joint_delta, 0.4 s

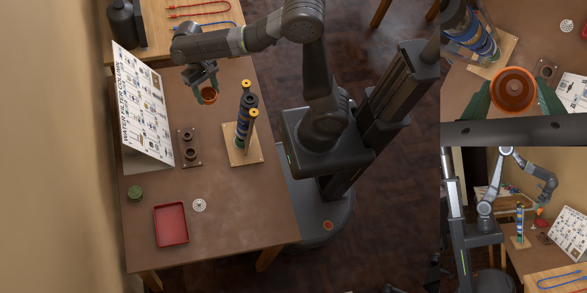R joints 19 29 85 16 85 37, 435 -134 302, -21 36 -91, 87 50 0, 57. Torso joints 458. Base. Camera 579 608 1499, -11 -42 -90, -98 19 3

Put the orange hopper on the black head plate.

R515388518495598512490 B500500500
